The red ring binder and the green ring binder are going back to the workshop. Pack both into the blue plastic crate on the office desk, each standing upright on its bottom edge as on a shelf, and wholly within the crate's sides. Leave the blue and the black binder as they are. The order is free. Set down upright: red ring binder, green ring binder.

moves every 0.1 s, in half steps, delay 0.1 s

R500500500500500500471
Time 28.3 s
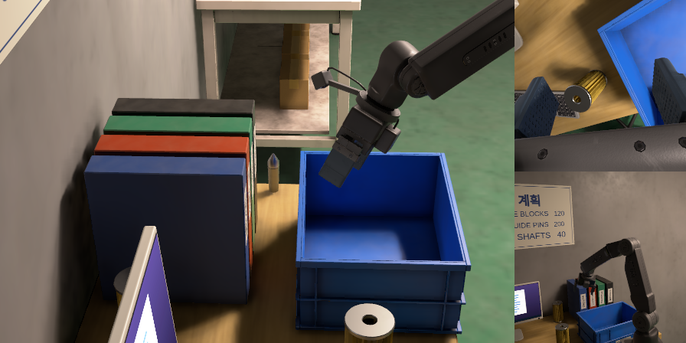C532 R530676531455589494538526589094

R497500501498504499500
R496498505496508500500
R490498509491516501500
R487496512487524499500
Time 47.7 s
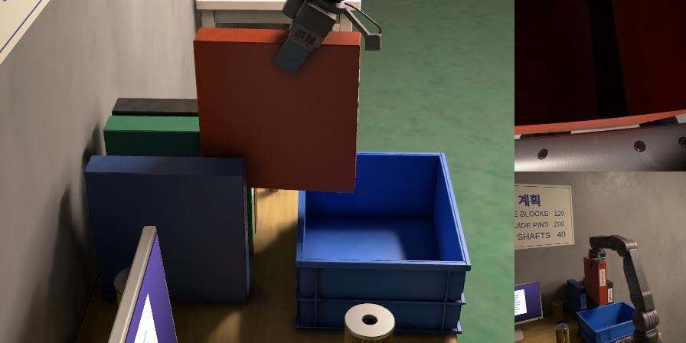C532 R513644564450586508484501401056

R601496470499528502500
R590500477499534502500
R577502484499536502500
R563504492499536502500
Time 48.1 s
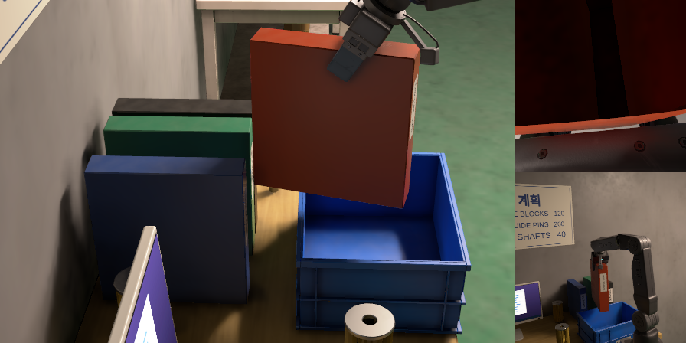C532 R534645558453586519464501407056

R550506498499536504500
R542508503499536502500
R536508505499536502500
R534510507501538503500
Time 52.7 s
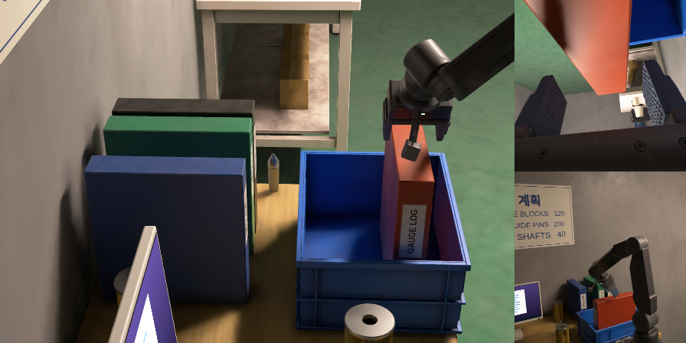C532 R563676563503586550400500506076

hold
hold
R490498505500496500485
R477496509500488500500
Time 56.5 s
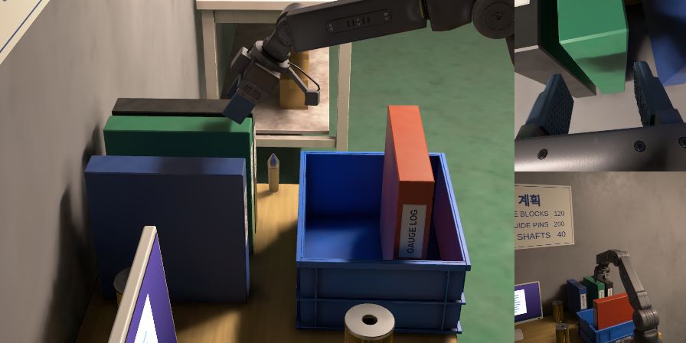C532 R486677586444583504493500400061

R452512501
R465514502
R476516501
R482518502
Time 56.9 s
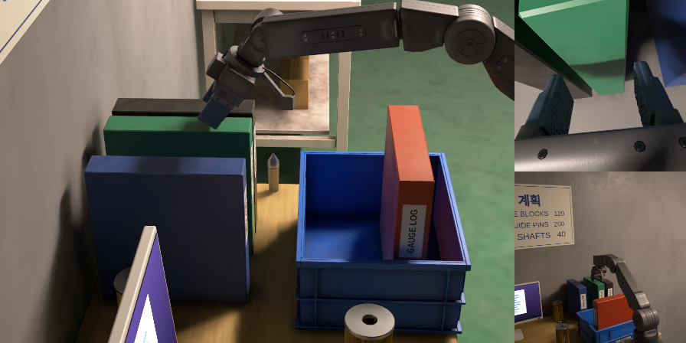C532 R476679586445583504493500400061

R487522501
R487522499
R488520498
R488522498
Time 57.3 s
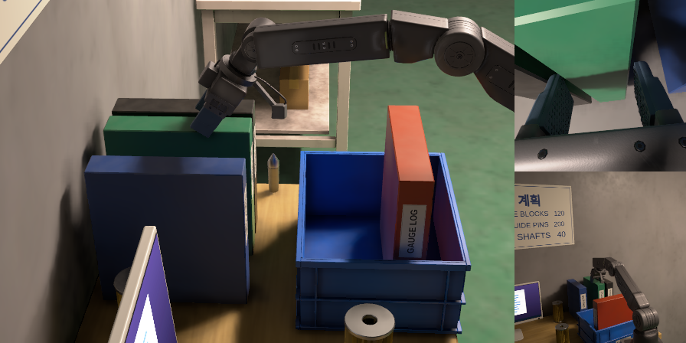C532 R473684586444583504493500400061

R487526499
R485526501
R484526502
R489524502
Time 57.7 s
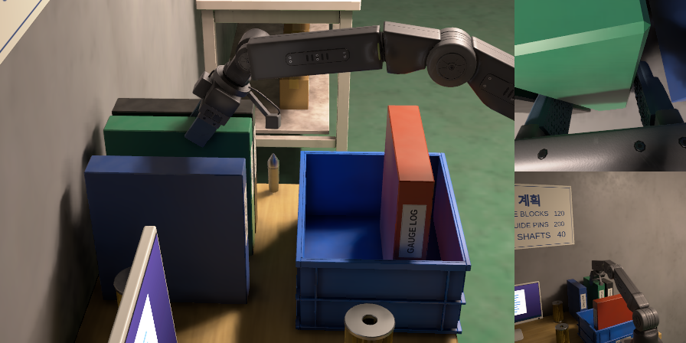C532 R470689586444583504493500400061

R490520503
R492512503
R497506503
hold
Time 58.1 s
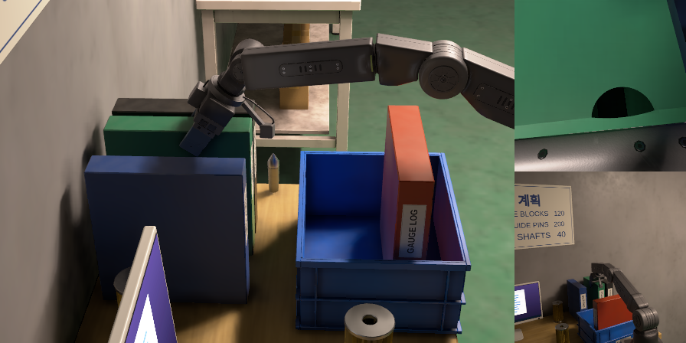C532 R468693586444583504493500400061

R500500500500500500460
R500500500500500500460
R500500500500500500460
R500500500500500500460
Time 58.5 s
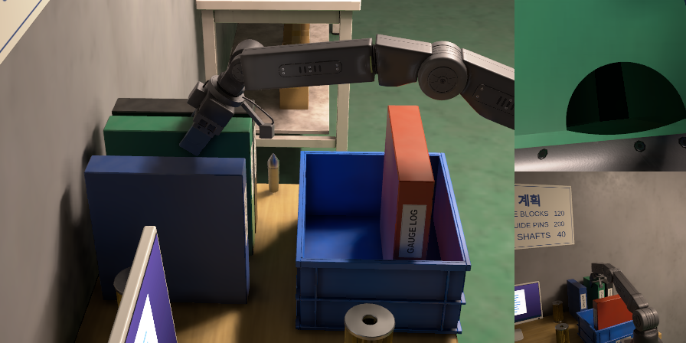C532 R468693587444583504492500400056

R500500500500500500490
R500500500500500500490
R499500497500500500490
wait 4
R500486500
R500470500
R506440500501500503500
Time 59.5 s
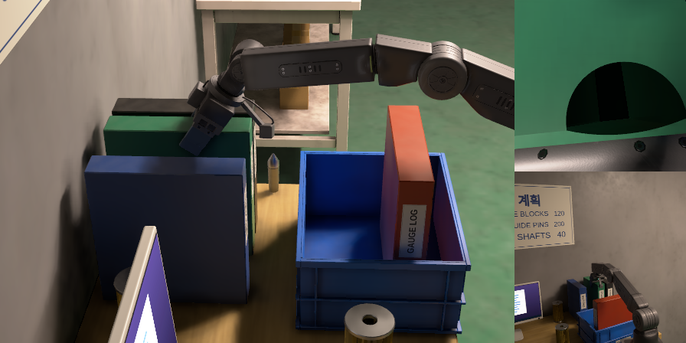C532 R468693587444583504492500400056

R511410500
R515390499
R522382498
R526392495501504509500
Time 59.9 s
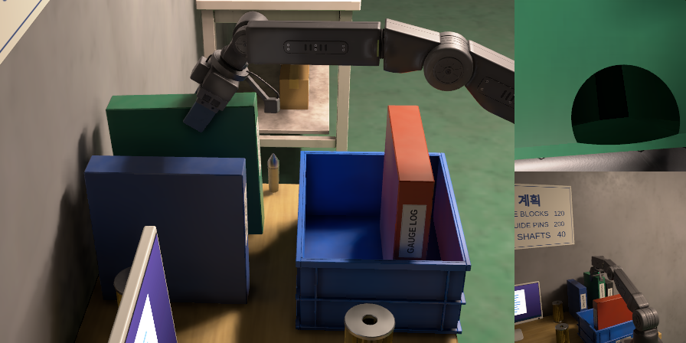C532 R471678586446584504493500400056

R524410494
R516438491500504506500
R513452494500504506500
R506470496
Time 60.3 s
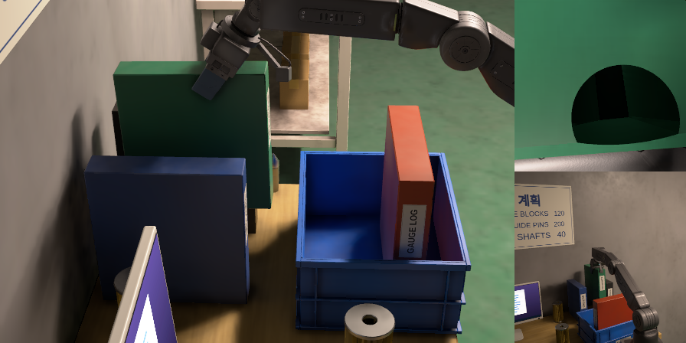C532 R476664585445583506489500401056

hold
hold
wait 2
R500486500502500507500
R505478498502502507500
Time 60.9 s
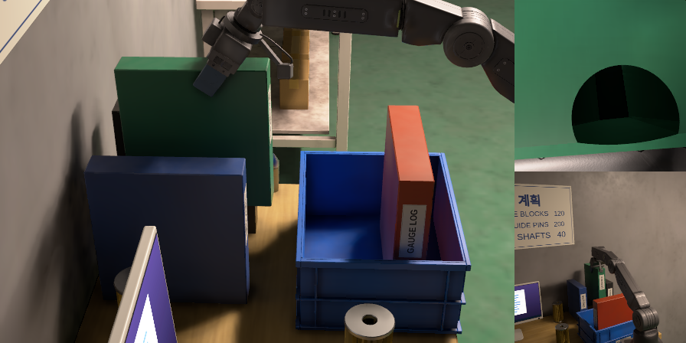C532 R476663584445583506489500401056

R514464491500506504500
R529446479499512502500
R543430465499520504500
R558424454500528504500
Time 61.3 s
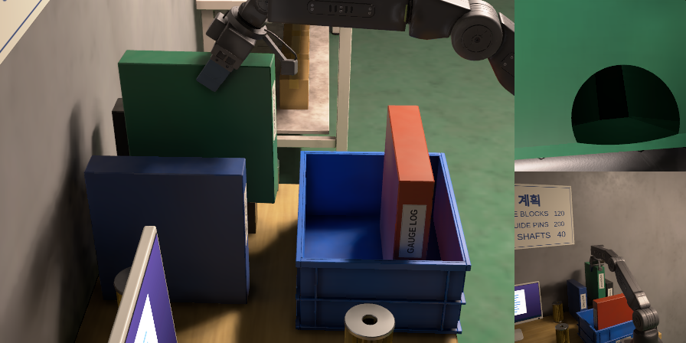C532 R479658582445583509484500401056

R568430447500532504500
R573444444499534504500
R574454447499536504500
R574462451500536504500
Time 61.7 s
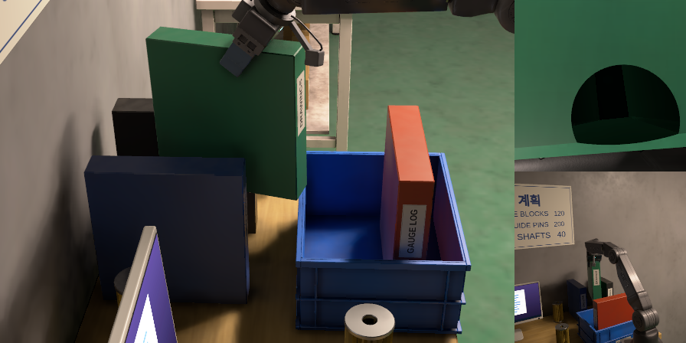C532 R492647572449583522460500408056

R572468457500536504500
R568474462500536504500
R566480467500536504500
R563484475500536504500
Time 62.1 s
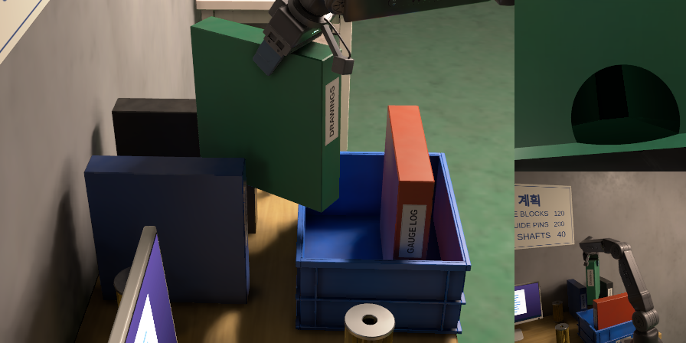C532 R507643562457583535436500423056

R560486482501536503500
R558490488501536503500
R556494494501538503500
R554498499501538503500
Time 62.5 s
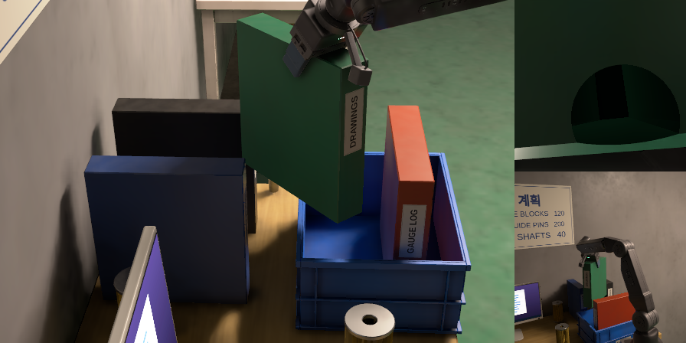C532 R520643558468583545418499443056

R551504502504536501500
R547510507504536501500
R544518508502536501500
R539532511502538501500
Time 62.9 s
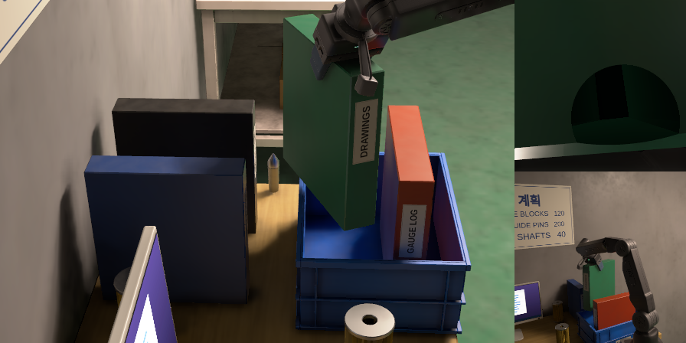C532 R531645559482583552405499469056

R534550511502538501500
R527572513503534499500
R517590511503526499500
R508598507503520499500
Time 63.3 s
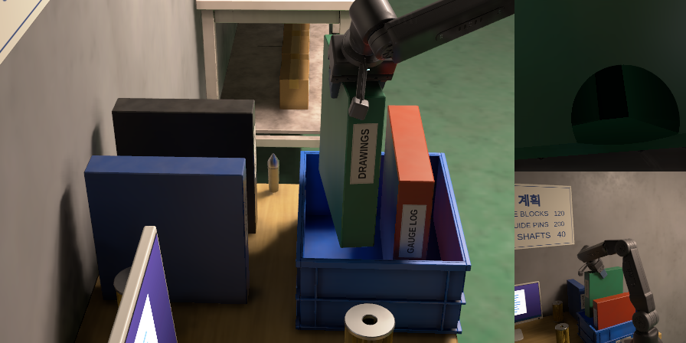C532 R538658561496584555400498496056

R503598503503512499500
R500588500503506499500
R501572498
R501552498
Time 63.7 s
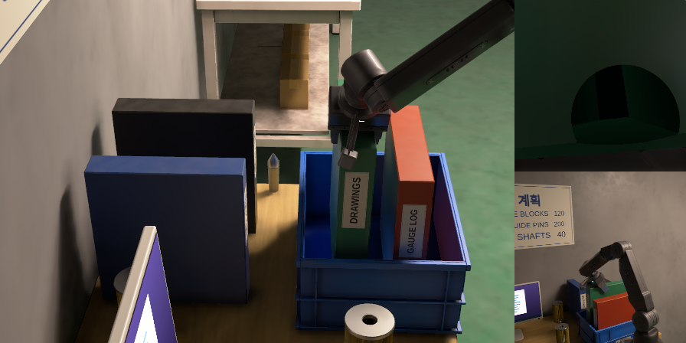C532 R539680563502584555400498506056

R501536498
R501522498
R501512498
R501508498
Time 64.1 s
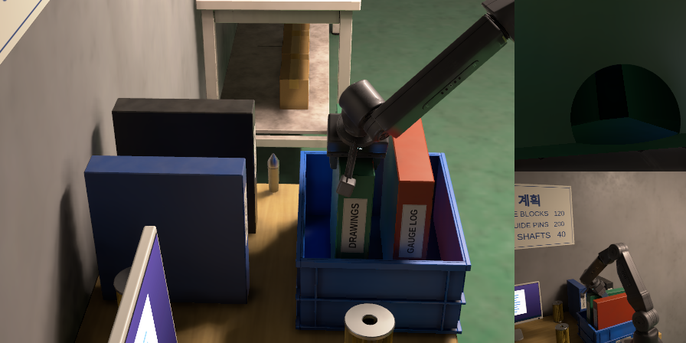C532 R539691563502583555400498507056

hold
hold
hold
R501492498500500504500
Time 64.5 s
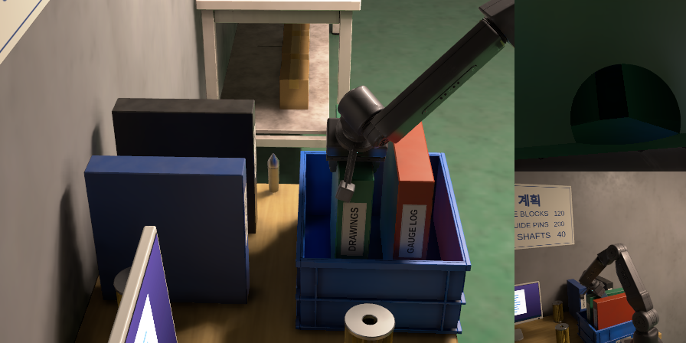C532 R538691562503582557400499506056

hold
hold
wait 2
R501492498
hold
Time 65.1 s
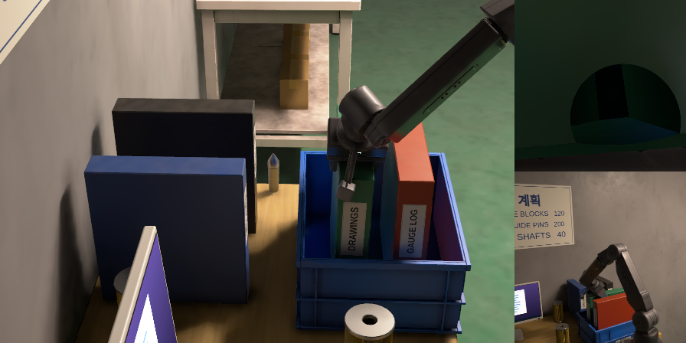C532 R539691562502582557400498507056

hold
R499492497
R498500499500500500520
hold
hold
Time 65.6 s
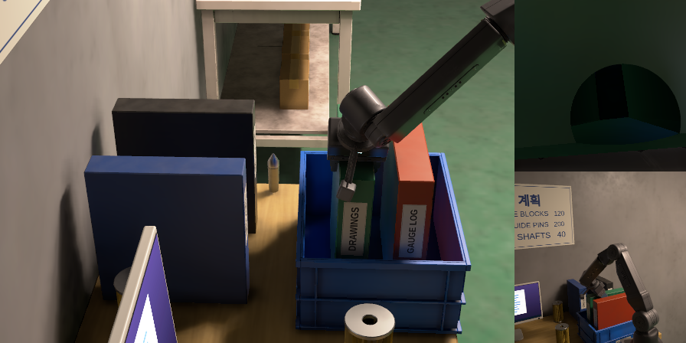C532 R539691562502582557400498507056

hold
hold
hold
hold
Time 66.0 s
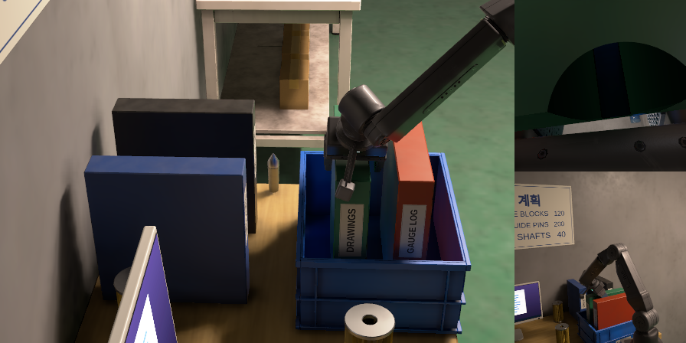C532 R538691562502582557400498507076

R501496496498500495500
R501486492
R500464483
R499442476498500499518
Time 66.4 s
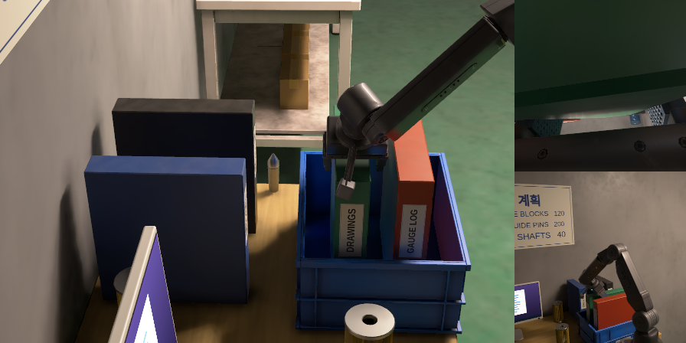C532 R539690561504583556400500507076

R499424470
R498418465500500500500
R498422467
R498432471
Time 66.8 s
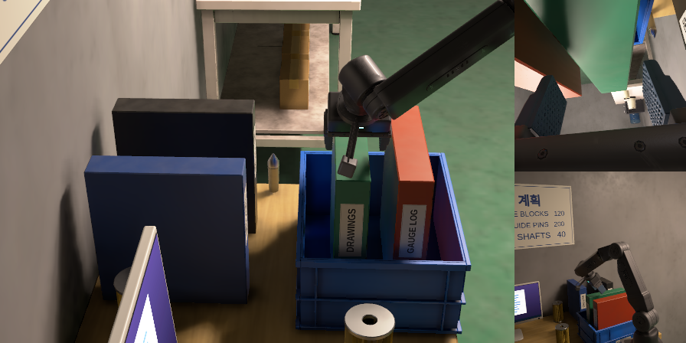C532 R538675555504583556400500507080

R499450480
R499468487
R498484493
hold
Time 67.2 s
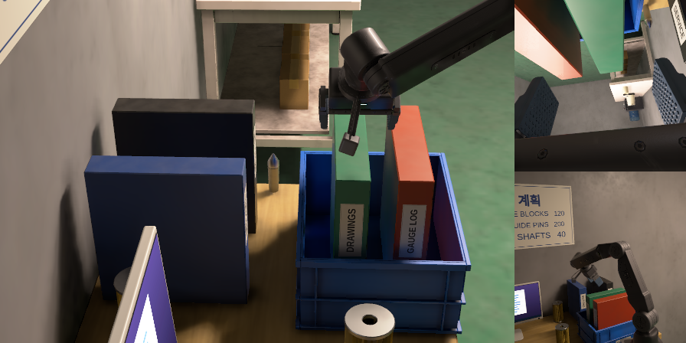C532 R538663550504583556400500507094

R500500500
hold
hold
hold
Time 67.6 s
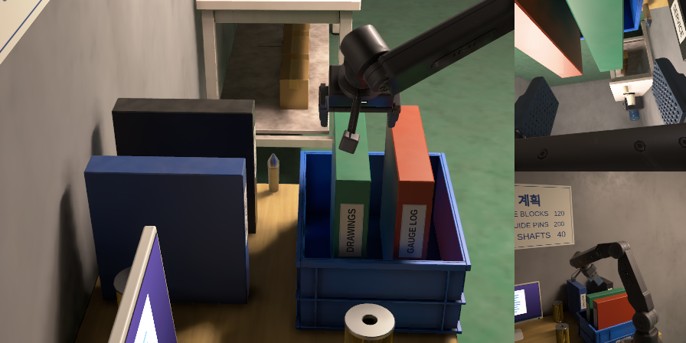C532 R538663550504583556400500507094

hold
hold
hold
hold
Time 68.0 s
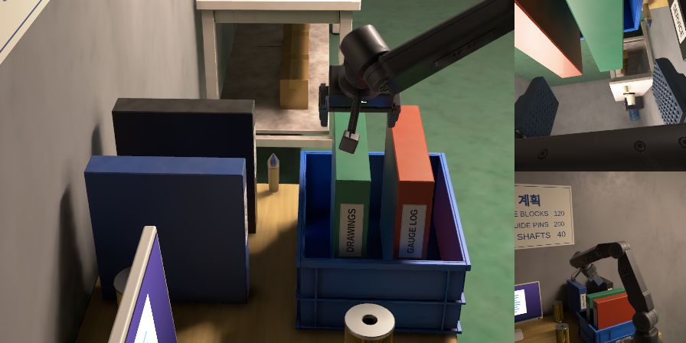C532 R538663550504583556400500507094

done
